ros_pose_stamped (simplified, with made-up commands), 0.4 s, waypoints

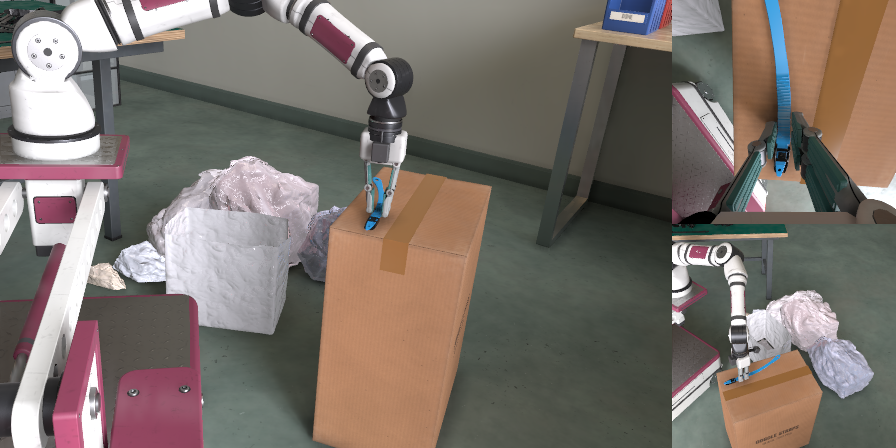R 185 -617 544, -2 -2 -100, -41 -91 3, 19. Camera -945 -250 1021, 89 -22 -41, -21 -97 8
pose: {position: {x: 0.1849, y: -0.6165, z: 0.5440}, orientation: {x: 0.978, y: -0.209, z: -0.007, w: 0.012}}
gripper: {position: 0.0190}

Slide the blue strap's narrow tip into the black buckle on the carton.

pose: {position: {x: 0.1848, y: -0.6163, z: 0.5414}, orientation: {x: 0.978, y: -0.209, z: -0.007, w: 0.012}}
gripper: {position: 0.0319}
